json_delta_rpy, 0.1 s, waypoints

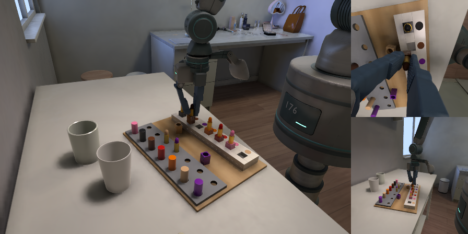R 486 -96 78, 0 1 -100, -99 14 0, 12. Base. Camera 765 482 419, -31 -81 -50, -94 34 3

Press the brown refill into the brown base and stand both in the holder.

{"arm": {"position": {"x": -8.9, "y": -18.8, "z": -0.2}, "rotation": {"roll": -0.4, "pitch": -0.2, "yaw": 5.0}, "grip": 0.00}, "base": {"forward": -0.3, "left": -0.1, "turn_left": 0.0}}
